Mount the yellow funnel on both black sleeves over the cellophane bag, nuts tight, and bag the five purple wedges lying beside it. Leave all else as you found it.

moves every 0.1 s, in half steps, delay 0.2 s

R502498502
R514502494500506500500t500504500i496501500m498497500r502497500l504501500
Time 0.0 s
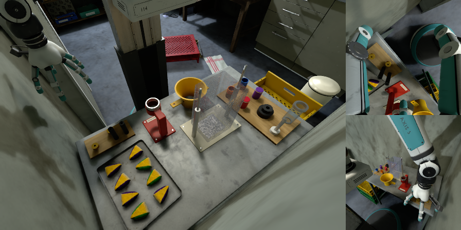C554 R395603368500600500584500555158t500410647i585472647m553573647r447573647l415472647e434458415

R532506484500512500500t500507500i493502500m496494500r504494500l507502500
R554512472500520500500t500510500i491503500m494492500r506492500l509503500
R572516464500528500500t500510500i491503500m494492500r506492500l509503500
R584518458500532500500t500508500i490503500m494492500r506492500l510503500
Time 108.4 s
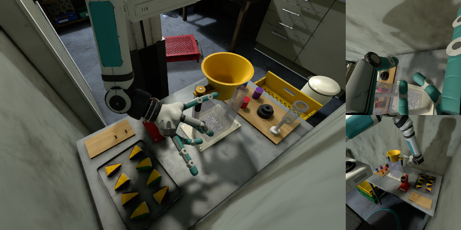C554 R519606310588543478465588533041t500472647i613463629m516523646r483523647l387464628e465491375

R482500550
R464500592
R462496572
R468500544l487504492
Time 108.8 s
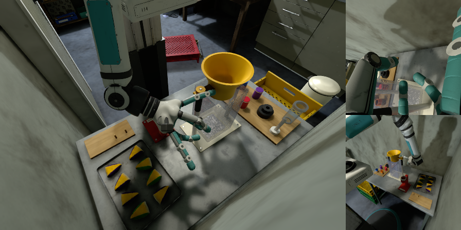C554 R515606317587544477466587535041t500472647i613463629m516523646r483523647l404458639e463487377

R468500526l477507488
R470500518l472508485
R474500512l468508482
R476500510l466508480
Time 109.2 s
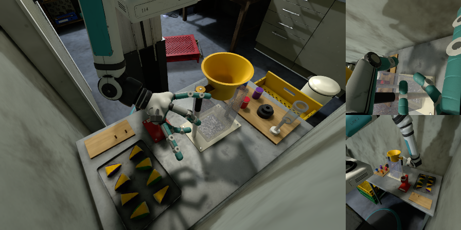C554 R510606320586545476466586538041t500472647i613463629m516523646r483523647l415457644e460485379

R478500508l466507478
R478500506l464507476
R472498506l463508473
R466498506l463508471
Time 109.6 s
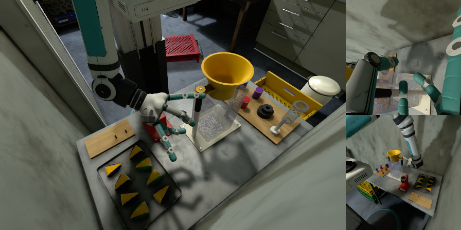C554 R507606319586545475466586538041t500472647i613463629m516523646r483523647l410458643e458486379

R460498504l463508470
R456496500l462507468
R464494488l464505466
R472486468496488498500l486499483
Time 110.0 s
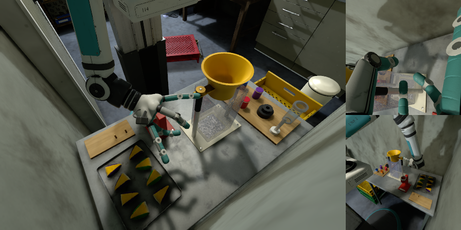C554 R501606317585546474465586538041t500472647i613463629m516523646r483523647l399464638e456486379

R488480474504490508500l505497505
R504472496512492520500l510496509
R520458520518490530500l510496509
R532450536524486538500l507497506
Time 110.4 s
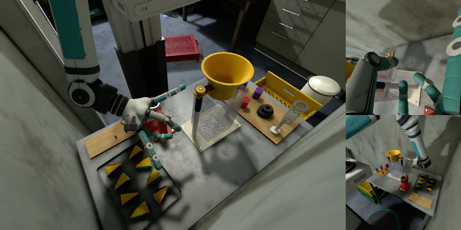C554 R497603313584551483458582538041t500472647i613463629m516523646r483523647l380466623e454485380

R540446546526486544500l504498503
R544446550526486548500l502499502
R548446554524486550500
R548450554524486550500
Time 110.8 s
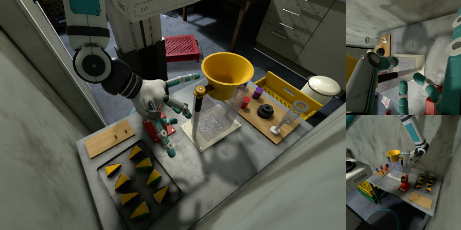C554 R503594321568573499435561545041t500472647i613463629m516523646r483523647l387464628e462473387

R548456554522486548500
R544466550520488544500
R536486542514490534500
R526506532510490524500
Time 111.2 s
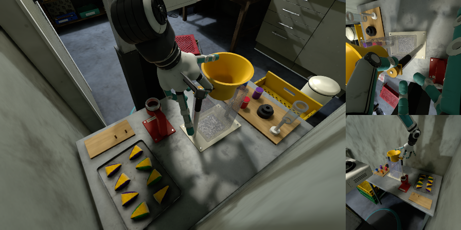C554 R513585333537591518414526545041t500472647i613463629m516523646r483523647l387463629e475463398

R516524524506488512500
R510534514502484502500
R504524508500488498500
hold
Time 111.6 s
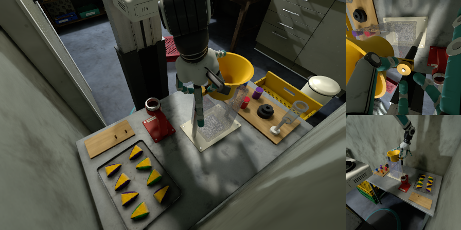C554 R518588340521594527407510536041t500472647i613463629m516523646r483523647l387463629e483464398

hold
R498498502500500500500
Rt500502500m500499500r502498500
Rt500505500m498496500r504495500
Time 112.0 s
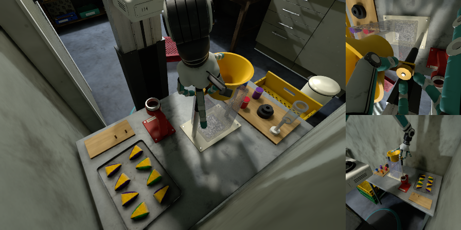C554 R518589340521594527407511534041t500472647i613463629m516523646r483523647l387463629e483464398

R500500502t500508500m496493500r505493500
Rt500510500m494491500r506491499
Rt500505500m500499500r504495499
Rt500501500m498498499r501498499
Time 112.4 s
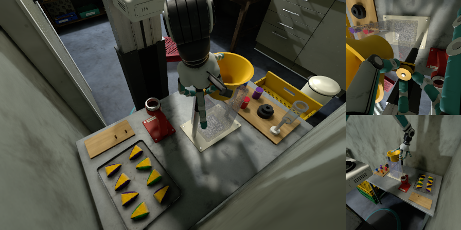C554 R518590340521594527407511534030t500478647i613463629m515520647r487518647l387463629e483465398

R500500502500502500500t500512493i499501501m492490494r507490494l502500502
R500498504500514500500t500521486i496502504m486482488r512483488l505501504
R500496508500526500500t500529479i493502506m481475481r517476481l507502506
R502496510500532498500i494502505m480475480l506502505
R504498510500534498500i494502505m477476480l506502505
